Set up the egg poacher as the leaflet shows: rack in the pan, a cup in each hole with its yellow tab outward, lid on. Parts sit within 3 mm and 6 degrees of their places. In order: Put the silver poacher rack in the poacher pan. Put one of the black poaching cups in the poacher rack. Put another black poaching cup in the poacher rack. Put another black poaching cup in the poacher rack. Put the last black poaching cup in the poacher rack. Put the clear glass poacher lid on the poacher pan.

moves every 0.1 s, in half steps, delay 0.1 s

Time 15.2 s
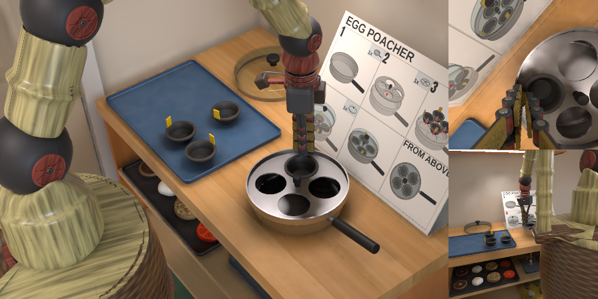C540 R516760552500600500481500402007e469604512

R500498498
hold
hold
hold
R499476496
R494454501500502500500
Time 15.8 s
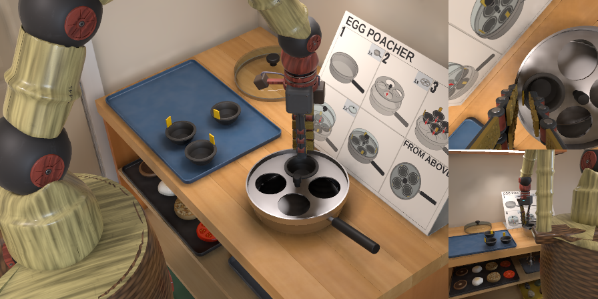C540 R516759552500600500481500402018e469605512

R471444524500510500500
R440458549500518500500
R421480569500522500500
R414498576500522502500
R414508576500522502500
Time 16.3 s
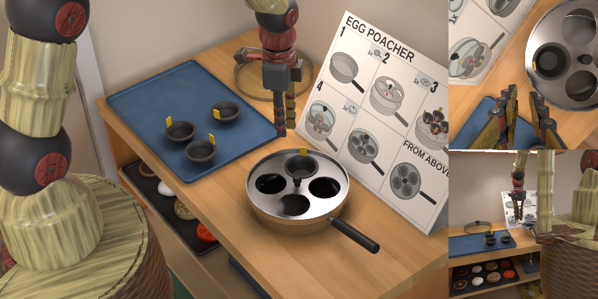C540 R504751563500600500469500405018e460599514

R414508576500522502500
R413508574502522500500
R413506574502524500500
R413506574502524502500
R415506574502522502500
